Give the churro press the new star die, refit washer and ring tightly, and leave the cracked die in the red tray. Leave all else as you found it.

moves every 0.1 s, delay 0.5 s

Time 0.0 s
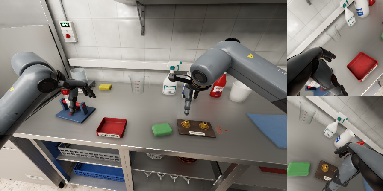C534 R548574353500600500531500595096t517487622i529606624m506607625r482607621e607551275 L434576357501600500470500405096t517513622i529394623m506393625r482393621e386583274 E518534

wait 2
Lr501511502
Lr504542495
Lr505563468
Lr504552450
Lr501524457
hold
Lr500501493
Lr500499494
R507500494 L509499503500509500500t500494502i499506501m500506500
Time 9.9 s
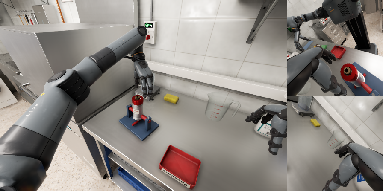C534 R595574314500600500526500596096t517487622i529606623m506607625r482607621e626535210 L498572378500600500448500586083t517503624i528404625m506403625r487460567e445542327 E518534

hold
hold
hold
B500500500 E499500
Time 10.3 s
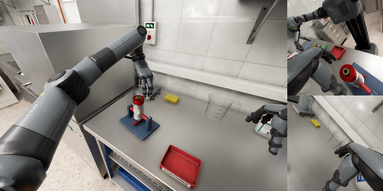C534 R595574314500600500526500596096t517487622i529606623m506607625r482607621e626535210 L498572378500600500448500586083t517503624i528404625m506403625r487460567e445542327 E518534

E486504
E459512
E425522
E396531
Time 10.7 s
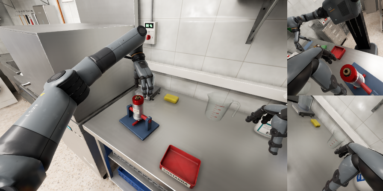C534 R595574314500600500526500596096t517487622i529606623m506607625r482607621e626535210 L498572378500600500448500586083t517503624i528404625m506403625r487460567e446542328 E518534

E381535
E385534
E408527
E443517
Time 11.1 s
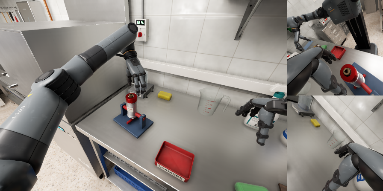C536 R582573327500600500512500599096t517487622i529606623m506607625r482607621e627534228 L477571376500600500437500577083t517503624i528404625m506403625r487460567e432541319 E510536

hold
hold
hold
hold
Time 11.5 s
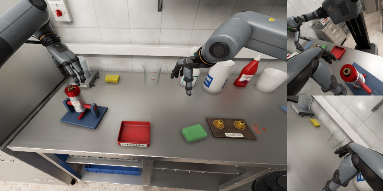C545 R523570356500600500461500592096t517487622i529606623m506607625r482607621e611531293 L407568346500600500406500535083t517503624i528404625m506403625r487460567e397538274 E480545

hold
hold
L498502495500499500500t500498500i500503500m500502500
L497505490500498500500t500496500i500505500m500505500
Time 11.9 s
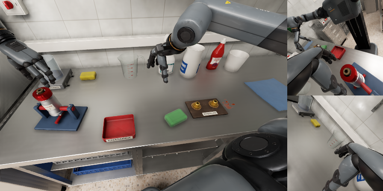C546 R515570358500600500456500590096t517487622i529606623m506607625r482607621e608531300 L401568341500600500405500530083t517503624i528404625m506403625r487460567e395538268 E476546

L496510488500498500500t500496500i500505500
L497515489500498500500t500496500i500505500m500505500
L498518493t500496500i500505500m500505500
L499518497t500496500i500505500m500505500
L500516499t500496500i500505500m500505500
L500512500t500496500i500505500m500505500
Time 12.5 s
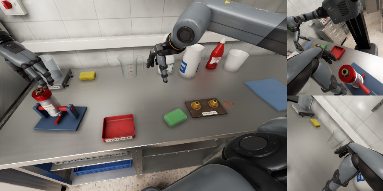C546 R515570358500600500456500590096t517487622i529606623m506607625r482607621e607531300 L400570338500600500404500528077t517500624i528408625m506406625r487460567e391540264 E476546

L500507500t500496500i500505500m500505500
L500504500t500496500i500505500m500505500
Lt500496500i500505500m500505500
Lt500496500i500500501m500505500
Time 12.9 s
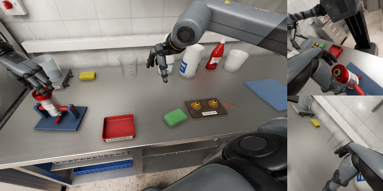C546 R515570358500600500456500590096t517487622i529606623m506607625r482607621e608531300 L399577336500600500404500527066t517495624i527414625m506412625r487460567e388544260 E476546

L500500500t500501500i500499500m500502500
Lt500488499i500506499m500505498r500500499
Lt501474496i499514498m500512497r500500497
Lt502464492i499518497m500517495
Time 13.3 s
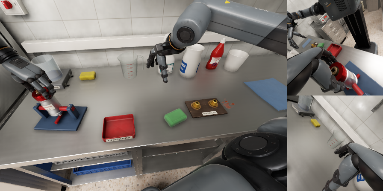C546 R515570358500600500456500590096t517487622i529606623m506607625r482607621e607531300 L399580336500600500404500527055t517490624i527420625m506419625r487460567e388545260 E476546

Lr500500497
L500500500t503464491i498520496m500519495r500500497
Lr500500497
Lr500500497
hold
Lr500500497
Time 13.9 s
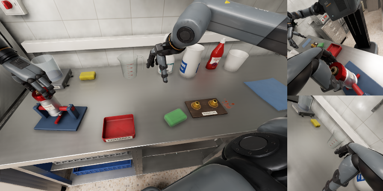C546 R515570358500600500456500590096t517487622i529606623m506607625r482607621e608531300 L399580336500600500404500527050t517487624i527421625m506421624r487460564e388545260 E476546

L500500500500498500500
L500500500500496500500
L500500500500491500500r500499499
L500500500500484500500e491498485
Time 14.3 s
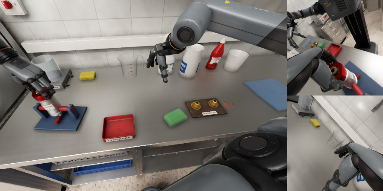C546 R515570358500600500456500590096t517487622i529606623m506607625r482607621e608531300 L399580336500600500404500526050t517487624i527421624m506421624r487460560e388545260 E476546

L500500500500472500500
L500500500500457500500t504464491r500499499
L500501500500446500500e478494449
L501501499500443501500
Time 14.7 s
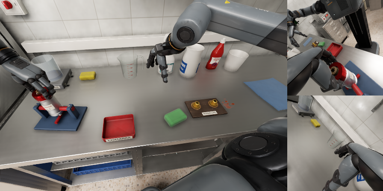C546 R515570358500600500456500590096t517487622i529606623m506607625r482607621e608531300 L399580336500600500402500520050t516487624i526421624m506421624r487459558e387545259 E476546

L501502499501444501500
L501502499501448500500
L500502499500450500500e498484471
L500502499500451501500
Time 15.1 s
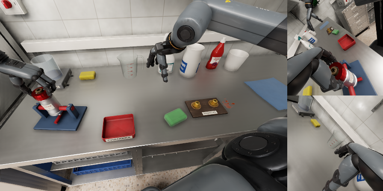C546 R515570358500600500456500590096t517487622i529606623m506607625r482607621e608531300 L399580336500600499413499451050t516487624i526421624m506421624r487458557e379544243 E476546

L501502499500452501500t506464491r500499500
L500502499500450501500
L500502499500448501500
L500501499500445501500
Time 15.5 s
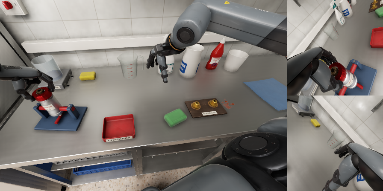C546 R515570358500600500456500590096t517487622i529606623m506607625r482607621e608531300 L398580336500600500473500404050t515487624i526421624m506421624r487458557e376538226 E476546

L500501499500443501500e507503540
L500501499500442501500
L500501499499443501500e516502550
L500501499498443501500e523483549
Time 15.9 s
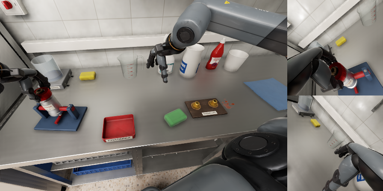C546 R515570358500600500456500590096t517487622i529606623m506607625r482607621e608531300 L399580336500600500537500407050t516487624i526421624m506421624r486457557e376537226 E476546

L501502499498443502500e530466546
L500502499498443502500e535460540
L500502499498444501500e539462536
L500501499498459501500e530475525
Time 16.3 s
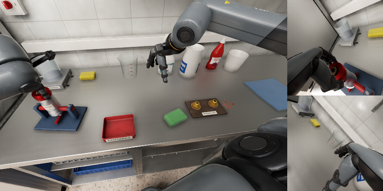C546 R515570358500600500456500590096t517487622i529606623m506607625r482607621e607531300 L399580336502600501595499467050t517487624i526421624m506421624r486457557e380538245 E476546

L500501499499482501500
hold
hold
L500500500500500500500
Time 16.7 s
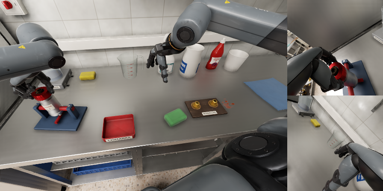C546 R515569358500600500456500590096t517487622i529606623m506607625r482607621e607531300 L399580336501600501587499550050t517487624i526421624m506421624r486457557e394522262 E476546

hold
hold
hold
hold
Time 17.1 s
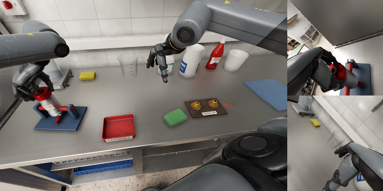C546 R515570358500600500456500590096t517487622i529606623m506607625r482607621e608531300 L399580336500600502578499563050t517487624i526421624m506421624r486457557e397520264 E476546

L500500500500500500500
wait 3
L500501500499501500500t503477497i499512499m500511498
L500501499498503501500t500496500i500502500m500502500e503495501
L500501499498506501500t500501500i500499500m500499500
L500502500499512500500t499501500i500499500m500499500e502489495
